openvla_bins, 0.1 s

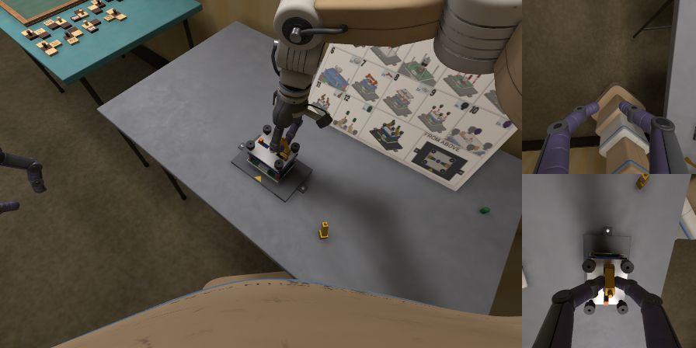R 57 -71 594, -3 54 84, -63 64 -44, 6, tips 0 -11 145, 0 12 146. L -420 38 439, 0 50 87, 67 -64 37, 29, tips 0 23 146, 0 -22 146. Base. Head -5 60. Camera 619, 0 -50 -87

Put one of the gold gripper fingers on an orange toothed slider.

128 129 129 128 128 128 0 128 128 128 128 128 128 128 128 128 128 128 128 59 128 128 128 128 128 128 128 128 128 128 128
